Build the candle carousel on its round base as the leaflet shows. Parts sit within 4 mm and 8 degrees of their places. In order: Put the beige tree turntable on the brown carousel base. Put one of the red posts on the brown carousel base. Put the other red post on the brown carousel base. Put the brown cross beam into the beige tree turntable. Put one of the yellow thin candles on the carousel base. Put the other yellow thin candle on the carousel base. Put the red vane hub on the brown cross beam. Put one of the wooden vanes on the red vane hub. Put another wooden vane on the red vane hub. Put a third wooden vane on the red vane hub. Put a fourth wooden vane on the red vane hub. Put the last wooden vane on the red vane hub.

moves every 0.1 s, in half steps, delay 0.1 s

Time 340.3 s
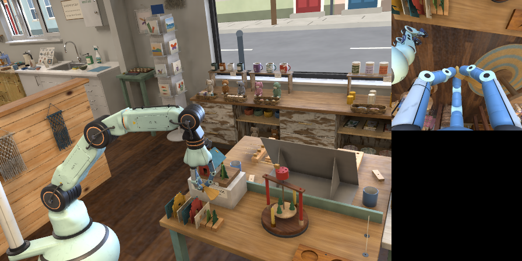C525 R480659486500600494555495417009t500490646i513507647m489507646e397609513

hold
hold
Rm506499498
B496499503
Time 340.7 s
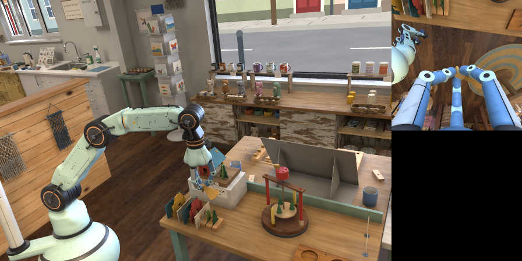C525 R480659486500600494555495417009t500490646i513507647m489507646e397609513

B490497510
Ri492499496m507499497 B481495518
B473492525
Rm506499497 B466490531
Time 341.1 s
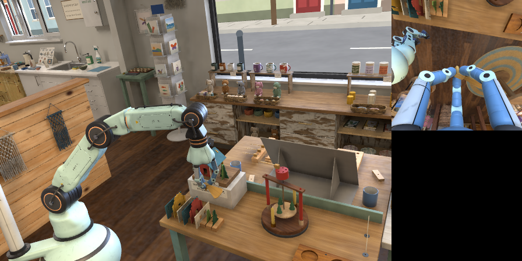C525 R484658487501600494558494419009t500490646i512507646m489507647e400609511

Ri493498497 B460488537
B453485544
B448483549
B443482553
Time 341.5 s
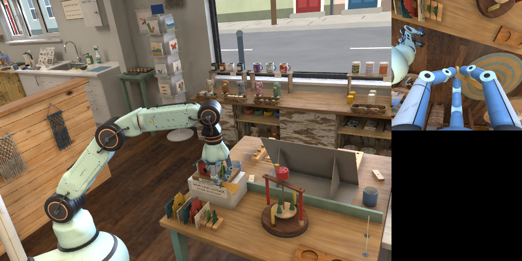C525 R496658488502600494566494425009t500490646i512507646m489507646e410609503

B439480557
B436479560
B435478562
B434478564
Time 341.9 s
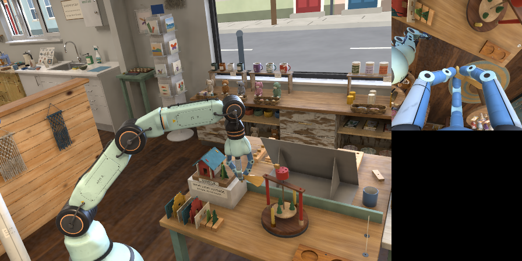C525 R518659494503600494580494440009t500490646i512507646m489507646e428609494

B433478564
B434478562
B436478560
B439480558
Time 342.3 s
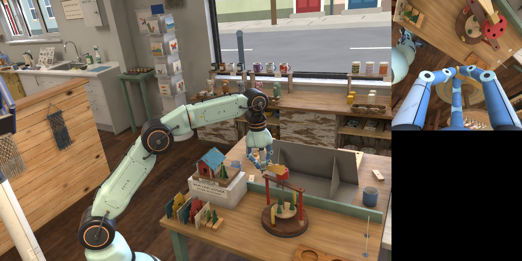C525 R538659505504600495590494456009t500490646i512507646m489507646e450609487

B443482554
B447483550
B452485545
B459487539
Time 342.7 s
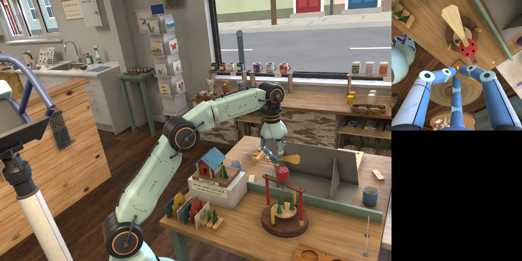C525 R553659516504600496596495471009t500490646i512507646m489507646e470609485

B465489533
B472492526
B480494519
B488497512
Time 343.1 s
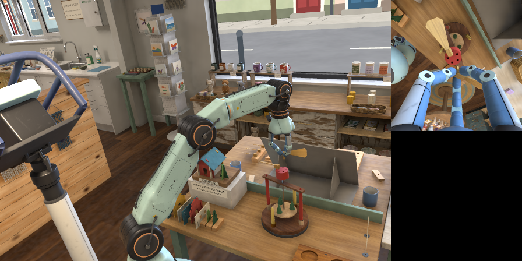C525 R561659525505600496598495480009t500490646i512507646m489507646e482609485

hold
hold
hold
hold
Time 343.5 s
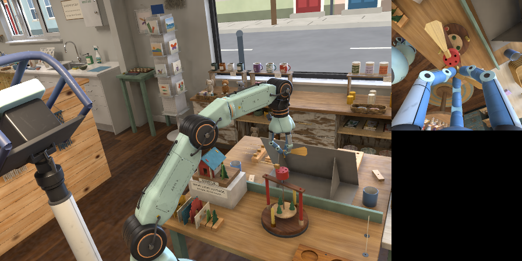C525 R561658526505600496598495481009t500490646i512507646m489507646e484609486

hold
hold
hold
R500502500
R500510496499500498500
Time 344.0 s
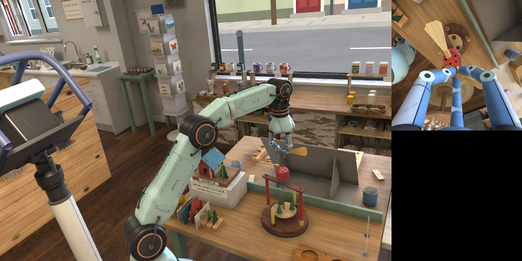C525 R561659526505600496598495481009t500490646i512507646m489507646e484609485

R499520492498498496500
R497532488497498493500
R497540488496498491500
R499536492
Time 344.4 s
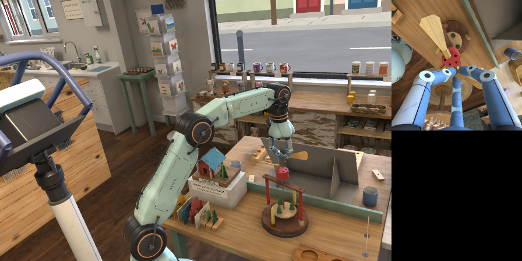C525 R561664524509599494598491482009t500490646i512507646m489507646e481606485

R500526496
R500514500
hold
hold
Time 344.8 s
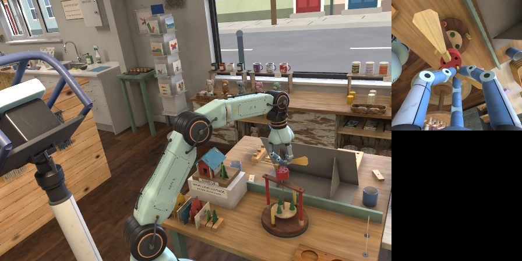C525 R561669523510599494598489483009t500490646i512507646m489507646e480605484

hold
hold
R502504499
R502508499
R499512498
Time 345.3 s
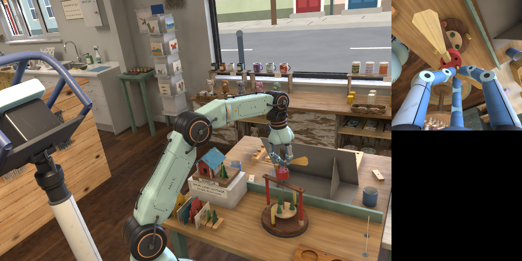C525 R561669523510599494598489483009t500490646i512507646m489507646e480605484

R499512498
R500510500
R502510499
R502510499501498502500
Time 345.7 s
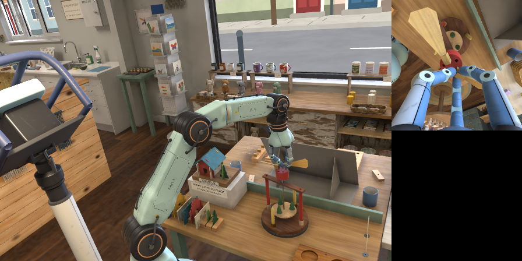C525 R561672523510599494598489483009t500490646i512507646m489507646e480605484

R503510497i494498497
R503508497502500504500
R501508497
R502504499503500501500m507499497
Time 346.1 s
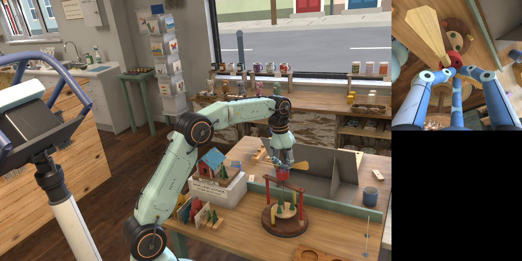C525 R562674522508600495598491483009t500490646i513507646m489507646e481606484

hold
R500500500
Ri494499498
hold
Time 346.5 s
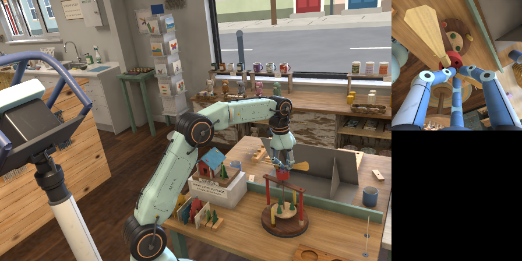C525 R562674522508600496598491483009t500490646i513507646m489507646e481606484

hold
Ri497499499m503500499
Rt500499500i499500500m500499500
Rt500498500i502501500m498501500
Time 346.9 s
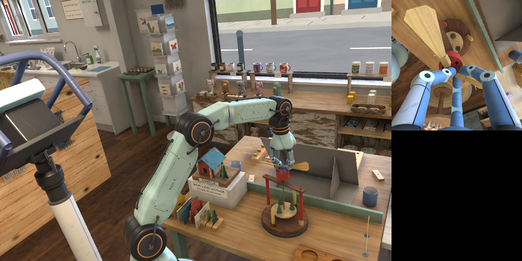C525 R562674522508600496598491484010t500490646i513508647m489507646e481606484

Rt500496500i503502500m497502500
hold
Rt500497500i501501500
Rt500497501i499500500
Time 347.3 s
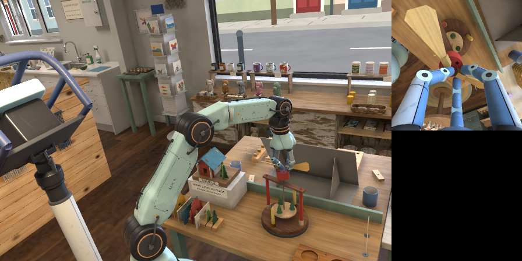C525 R562674522508600496598491484016t500486646i516509647m486508647e481606484

hold
Rt500498501
hold
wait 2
R500486500
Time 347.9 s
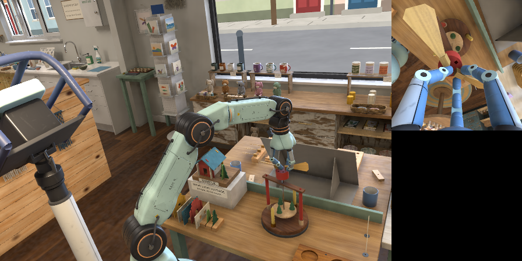C525 R562674522508600496598491484018t500483647i515509647m485509647e481606484

R498470501500498500500t500497500i502501500m497501500
R491456504500486500500
R480448509502470499500i502501500m498501500
R457454521505450498500
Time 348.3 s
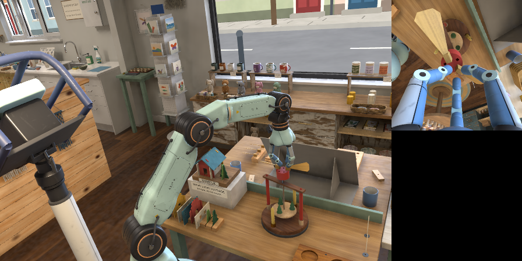C525 R562670523508600496599491486020t500482647i516509647m484509647e480605484

R436464533507432497500
R425476538508418494500
R423488539508412492500
R428496534507410490500
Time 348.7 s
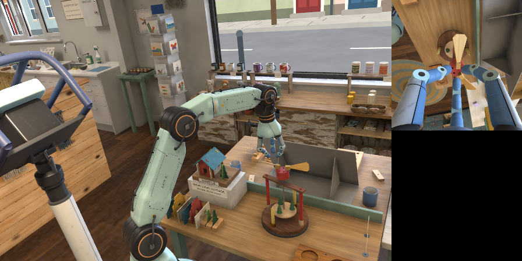C525 R549661529511599505593487535023t500480647i517510647m483510647e468596481

R432500534507410486500
R434502534508412483500
R435504531504412481500
R439506529503412477500
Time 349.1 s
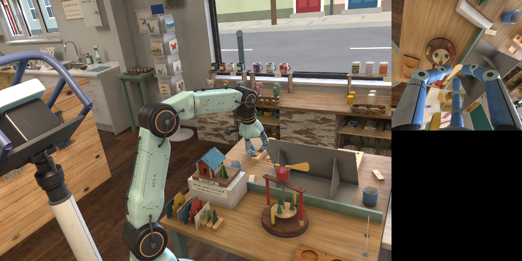C525 R534660537514597518549477584023t500480647i517510647m483510647e454590477

R439508529504412474500
R439508529503412472500
R439508529501414469500
R439508529502416466500
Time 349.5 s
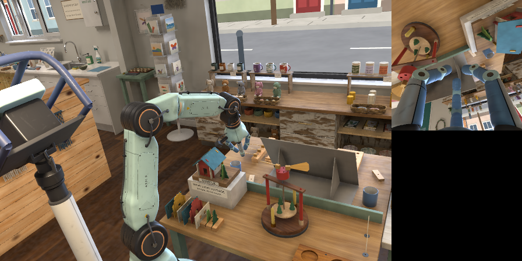C525 R520662544517594531482472594023t500480647i517510647m483510647e443586472

R439510529501416462500
R439512529500418461500
R436512533499420459500
R432512534498420455500
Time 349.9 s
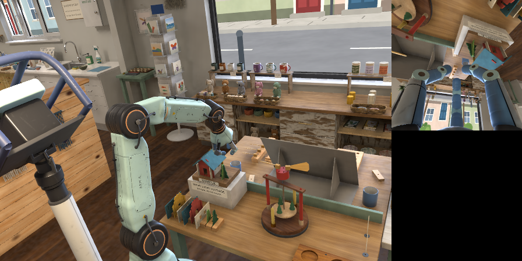C525 R507664551520588543424486564023t500480647i517510647m483510647e434584467

R430512535499422452500
R427514537499428452500
R424516536497432453500
R430514533497444460500
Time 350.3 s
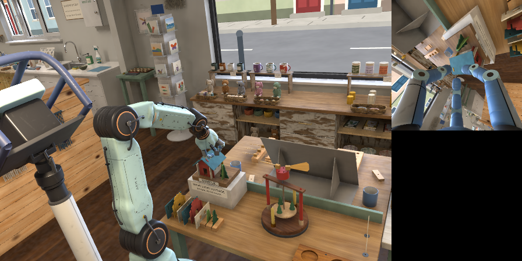C525 R493666558523582552403515518023t500480647i517510647m483510647e427583463

R443512530500458470500
R458510523500472480500
R473506514500486489500
R485502506500494496500
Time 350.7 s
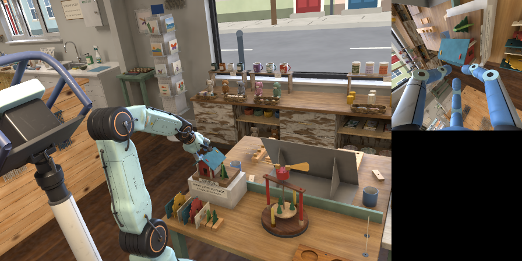C525 R478669565524576560412543480023t500480647i517510647m483510647e424583461

hold
hold
hold
B502501498
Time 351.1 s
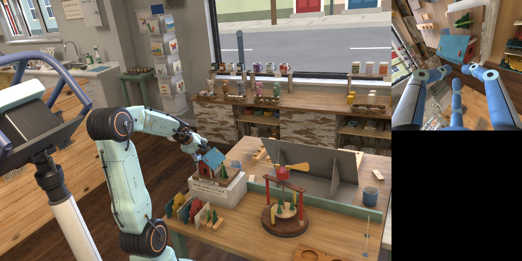C525 R477670566524576561413545478023t500480647i517510647m483510647e424583461

B507502493
B515504486
B524506478
B532509470
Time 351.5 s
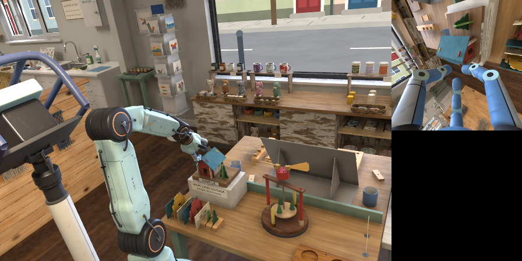C525 R477670566525576560413544480023t500480647i517510647m483510647e421583462

B539511463
B546512457
B551513452
B556514447
